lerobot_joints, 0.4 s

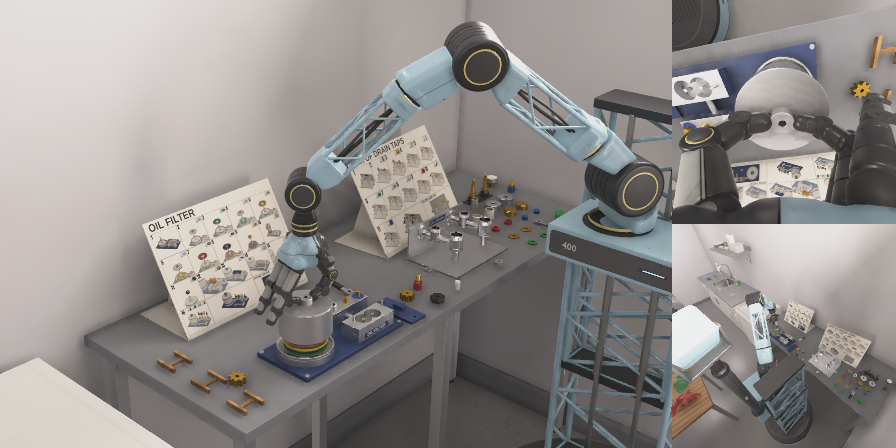R joints 31 46 -14 91 14 45 -38, 625 -472 149, 0 0 -100, 98 -22 0, 25, tips 0 -27 158, 30 108 170, 0 21 160, -30 102 174. Torso joints 611. Base. Camera 2008 852 1209, -68 -61 -41, -67 74 1
{"j1.pos": 30.7, "j2.pos": 46.4, "j3.pos": -13.5, "j4.pos": 90.8, "j5.pos": 14.3, "j6.pos": 44.5, "j7.pos": -37.7, "grip.pos": 16, "thumb_x.pos": 0.0, "thumb_y.pos": -27.0, "thumb_z.pos": 157.6, "index_x.pos": 30.3, "index_y.pos": 108.0, "index_z.pos": 170.3, "middle_x.pos": 0.0, "middle_y.pos": 21.0, "middle_z.pos": 159.9, "ring_x.pos": -30.3, "ring_y.pos": 102.3, "ring_z.pos": 173.8, "t1.pos": 610.7, "forward.pos": 0.0, "left.pos": 0.0, "turn_left.pos": 0.0}

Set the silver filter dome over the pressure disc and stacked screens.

{"j1.pos": 31.3, "j2.pos": 48.1, "j3.pos": -12.8, "j4.pos": 91.2, "j5.pos": 15.1, "j6.pos": 41.8, "j7.pos": -38.2, "grip.pos": 6, "thumb_x.pos": 0.0, "thumb_y.pos": -16.7, "thumb_z.pos": 152.5, "index_x.pos": 30.3, "index_y.pos": 108.2, "index_z.pos": 170.4, "middle_x.pos": 0.0, "middle_y.pos": 3.7, "middle_z.pos": 150.5, "ring_x.pos": -30.3, "ring_y.pos": 108.3, "ring_z.pos": 169.5, "t1.pos": 610.8, "forward.pos": -0.1, "left.pos": 0.0, "turn_left.pos": 0.0}
